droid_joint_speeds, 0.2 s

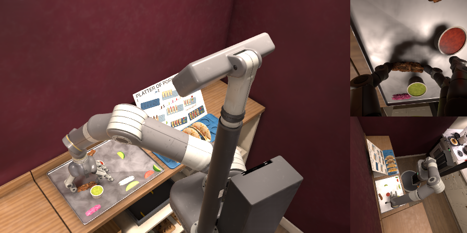R joints -67 53 -30 95 23 49 94, 471 410 909, 0 -1 -100, 5 -100 1, 81, tips 0 -55 176, 30 107 170, 0 50 178, -30 107 170. Torso joints 863. Base. Camera -422 524 2083, 63 -39 -67, -48 -87 5

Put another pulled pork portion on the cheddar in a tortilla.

[-0.06, -0.17, -0.09, 0.03, -0.15, 0.17, 0.02, 0.56, 0.000, -0.007, 0.002, 0.000, -0.023, 0.013, 0.000, 0.010, 0.003, 0.000, -0.025, 0.013, 0.001, 0.000, 0.000, 0.00]
